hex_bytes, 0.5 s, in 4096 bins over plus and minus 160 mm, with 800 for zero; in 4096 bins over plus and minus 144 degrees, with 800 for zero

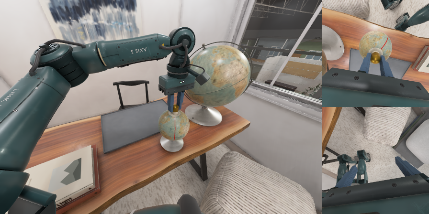R 414 189 78, 0 100 0, 98 0 -21, 110. L 52 230 327, 0 100 -1, -88 0 -48, 26. Base. Head 12 35. Camera 1200, 0 57 82, 100 0 0

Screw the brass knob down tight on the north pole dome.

80080080080080080000080A8028057FD801B7DFFE800800800800800
